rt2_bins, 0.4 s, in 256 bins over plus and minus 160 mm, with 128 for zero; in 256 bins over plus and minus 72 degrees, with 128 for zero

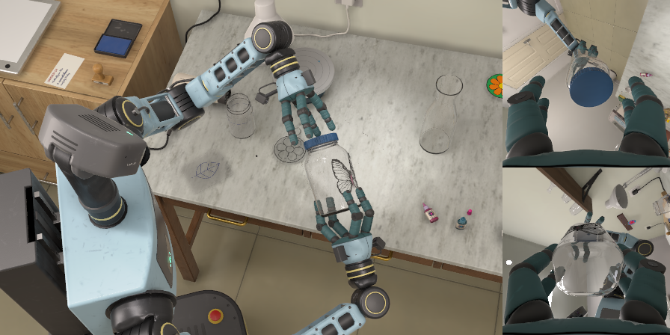R 489 39 243, -3 90 43, -59 33 -74, 72, tips 19 -42 131, 19 46 131, -19 46 131, -19 -43 131. L 470 175 314, 16 -85 -49, 51 50 -70, 112, tips 19 67 130, 19 -66 131, -19 -67 131, -19 66 131. Camera 264 -606 1501, 4 52 -85, 97 -22 -9

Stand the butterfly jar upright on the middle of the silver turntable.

0 138 134 118 124 133 119 124 128 128 128 128 128 128 128 128 128 128 128 128 133 124 123 137 149 167 0 128 128 129 128 128 128 128 129 129 128 128 128
